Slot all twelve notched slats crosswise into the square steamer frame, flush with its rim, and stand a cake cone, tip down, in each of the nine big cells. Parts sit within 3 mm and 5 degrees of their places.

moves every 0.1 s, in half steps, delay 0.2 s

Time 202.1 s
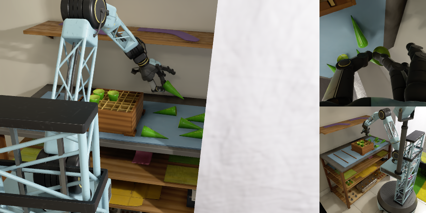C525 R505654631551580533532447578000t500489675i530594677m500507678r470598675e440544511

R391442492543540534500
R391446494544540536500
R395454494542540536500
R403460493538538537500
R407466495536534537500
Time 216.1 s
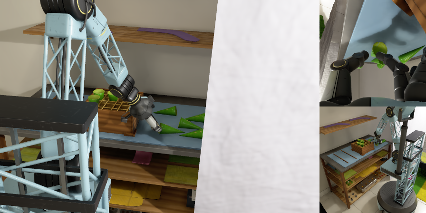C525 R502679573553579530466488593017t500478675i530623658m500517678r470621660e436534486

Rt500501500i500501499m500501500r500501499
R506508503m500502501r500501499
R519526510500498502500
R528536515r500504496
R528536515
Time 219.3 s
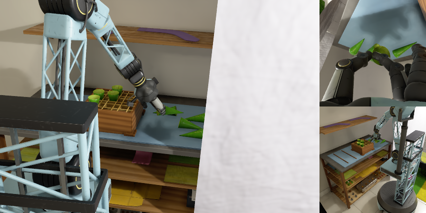C525 R505661578550582526449504586000t500488675i530604672m500507677r470606671e438532476

R469444517457456488500i500494503r500495502
R464450522452448486500r500494503
R460456522449446487500
R458462522447444487500
R458468524445444489500
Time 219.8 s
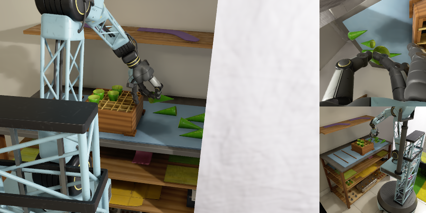C525 R498645582550585515422537551000t500488675i530595676m500507677r470597675e437531472

R458470522445446491500
R456474522445446491500
R456476522443446493500
R456478522443446495500
R458480524442446500500
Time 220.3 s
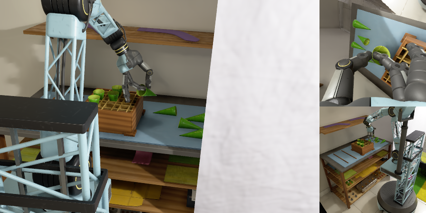C525 R486636587554584498417553483000t500488675i530595676m500507677r470595676e437533481

R456480522442448502500
R456482522442450504500
R458484522442450504500
R458486522440450506500
R458490522439452510500
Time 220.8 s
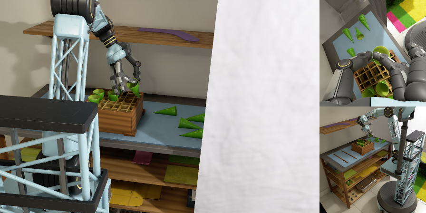C525 R474631593558580482440526424000t500488675i530595676m500507677r470595676e438537495

R462498520445456511500
R467506517453462509500
R477516512466474505500
R489526507480488504500
R498520502
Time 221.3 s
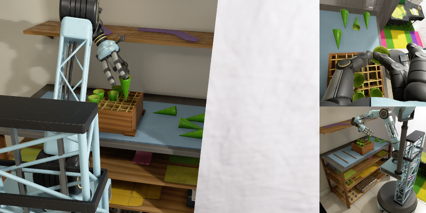C525 R464629598562572468476479405000t500488675i530595676m500507677r470595676e438543509

R500510500
hold
R500500500500500500500
hold
R500516498
R502538496500498502500
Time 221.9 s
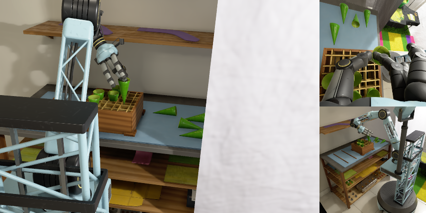C525 R463633598562571466479473406000t500488675i530595676m500507677r470595676e438545514

R502562496498498504500
R502578496e514516525
R500580500
R500572500
R500550498500500502500
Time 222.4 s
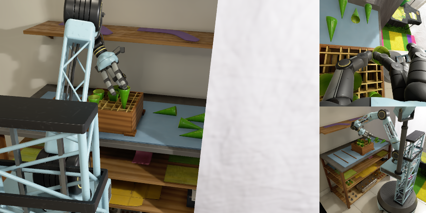C525 R463645597561571466480472406000t500488675i530595676m500507677r470595676e440547517

R500534500
R502516500
R500506500
hold
hold
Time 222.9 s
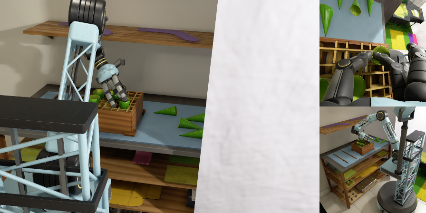C525 R463657597560572465480471406000t500488675i530595676m500507678r470595676e441551522

Rt500508497m500488495
Rt500501499m500498499
Rt500499500m500501500
hold
Rt500499500
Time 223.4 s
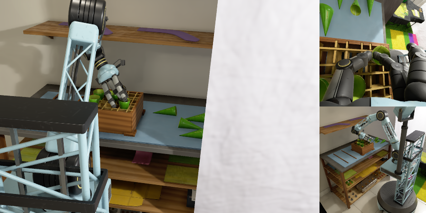C525 R463658597560572466480472406000t500488675i530595676m500507678r470595676e441551522

Rt500499500m500500499
Rt500496499m500504499
Rt500491500i500513493m500510500r500513493
Rt500492500i500517491r500518490
Rt500496501i500521487m500506501r500523486
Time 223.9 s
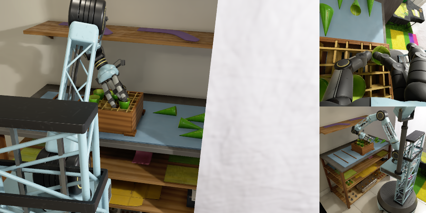C525 R463658597560572466480472406003t500484675i530595676m500511677r470596676e441551522

R500490500i500516489r500516489
R500468500t500501500i500512490r500511491
R504452502504504502500i500508493r500506494
R517454508517516504500
R532468515527528507500i500503497r500503497
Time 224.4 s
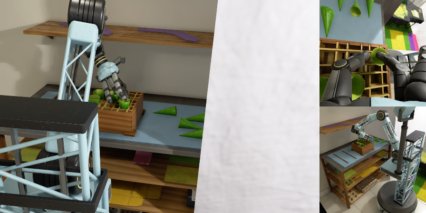C525 R463653597560572466480472406016t500479676i530620661m500518678r470621660e441550521

R544482522535538513500r500503497
R549492525540546516500r500503497
R553500525540550516500r500506495
R555504527536552517500r500507494
R557506527532552519500
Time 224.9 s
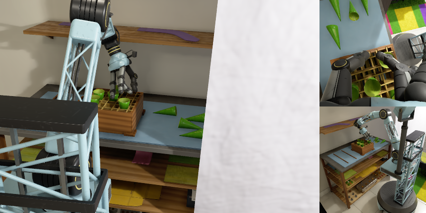C525 R473648603542586472452495413016t500479676i530624657m500518678r470618663e446546514

R559510526530554521500
R559514525528554521500
R559518525526556522500
R563520524524558522500
R564524522520558524500
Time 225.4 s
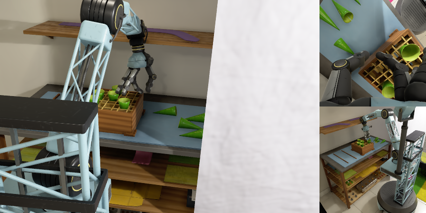C525 R487650610515598483415504447016t500479676i530624657m500518678r470624657e455547513

R562526522519558526500
R562530522515558527500e542522514
R564528520513558529500e532524523
R562530520509556529500e531530527
R564532520507556531500e533534531
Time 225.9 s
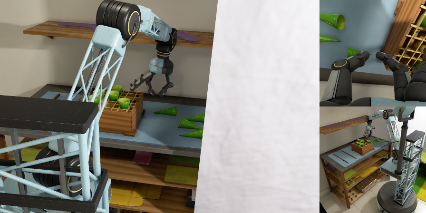C525 R503657616487599499401487499016t500479676i530624657m500518678r470624657e468552515

R560534520505556534500e535540535
R558532521501556534500e538546539
R558534521497554536500e540554542
R556534523494554539500e543562546
R553536525490552541500e541572552
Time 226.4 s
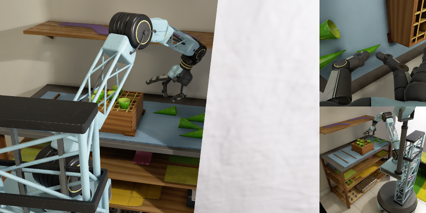C525 R519665622462591516421460547016t500479676i530624657m500518678r470624657e477562524

R547536528486548542500e543580554
R541536528484544542500e547586550
R533534525484540540500e540582542
R522530522485532534500e531572533
R510522517490522525500e520552524
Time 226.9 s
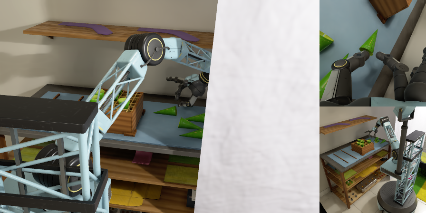C525 R532673630441576528469447579016t500479676i530624657m500518678r470624657e488582537

R505514512494512517500e509534515
Re503516508
R498500502500502502500
hold
R500500498
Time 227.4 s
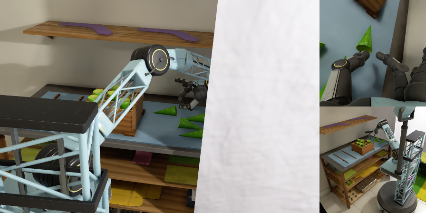C525 R534677633434568531489450586016t500479676i530624657m500518678r470624657e493594543

R494508501
R480520506
R469530511
R467532513
R475524510
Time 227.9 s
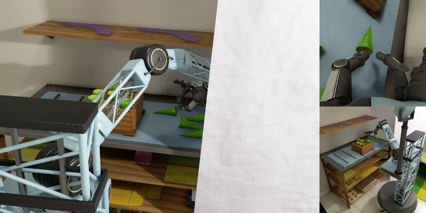C525 R531680634434568532490449586016t500479676i530624657m500518678r470624657e492594544

R486512505
hold
hold
hold
Rt500503500m500497500
R500500500t500505500m500495500
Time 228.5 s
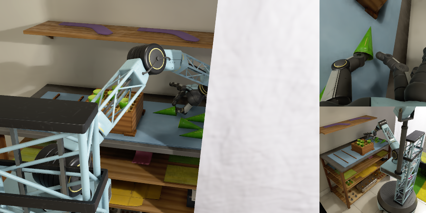C525 R527684636434568532490449586015t500479676i530624657m500518678r470624657e490594545

Rm500495500
Rt500505500m500495500
Rt500505500m500495500
Rt500505500m500495500
Rt500505500m500495500
Rt500501500m500498499
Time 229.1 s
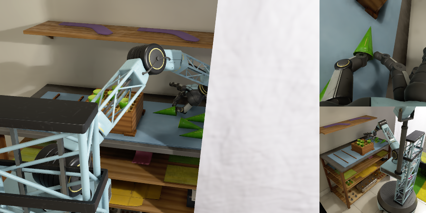C525 R527684636434568532490449586002t500486676i530624657m500511678r470624657e490594545

Rt500505497i500499502m500490495r500498501
Rt500509495i500496504m500483491r500494505
Rt500512494i500493506m500480490r500491507
Ri500493506r500492506
R500490500i500492506r500495504
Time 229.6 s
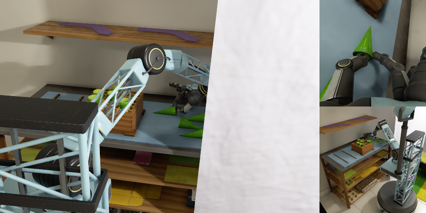C525 R527684636434568532490449586000t500489675i530622659m500508677r470618663e490594545

R500468500i500492506m500482491r500498501
R496438496502498498500i500492506
R485408489506494495500i500492505r500500499e470446479
R470388483509492491500i500492505e455426470
R456382478513488487500i500492505r500504497e442410459
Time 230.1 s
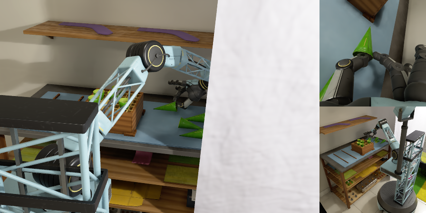C525 R526675635434568532488449585000t500489675i530611668m500508677r470605672e489591544

R443390471514484483500i500492505r500505497e433406452
R431402470516482478500e425406447
R421414473518482476500e418410442
R413426476517480472500e413412436
R409438477517480470500e413418428
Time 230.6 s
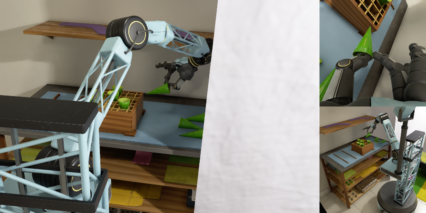C525 R512647629441573534470441575000t500489675i530600675m500508677r470606671e473567532

R402446479519478466500e412424420
R396450480519478464500e413430412
R386450485516476462500e417436406
R380452489516476458500e422444401
R379456496518476456500e442452397
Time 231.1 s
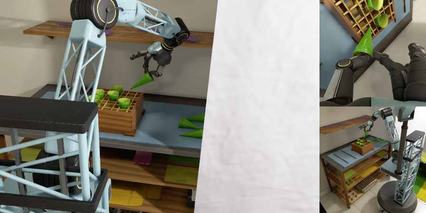C525 R487632623457582538439443555000t500489675i530599675m500508677r470608670e449546512

R380460502516476454500e455462404
R384470509516478454500e466474421
R383482517514478454500e470482441
R389494519514478452500
R398508522512480453500
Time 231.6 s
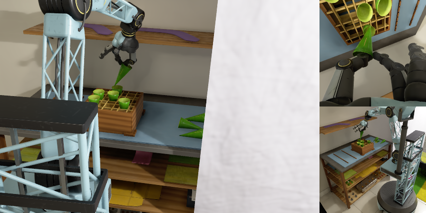C525 R455622624484588544411468531000t500489675i530599675m500508677r470608670e434534487

R404518523512480455500
R418530522510482459500
R431540519507486465500
R453544515504492476500
R477538508503496488500
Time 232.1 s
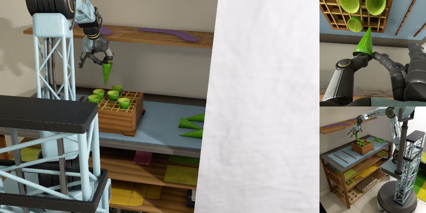C525 R431626629510584553401505512000t500489675i530599675m500508677r470608670e426533482

R494524501502498496500
R500510498
hold
R502500500500500500500
R502500500
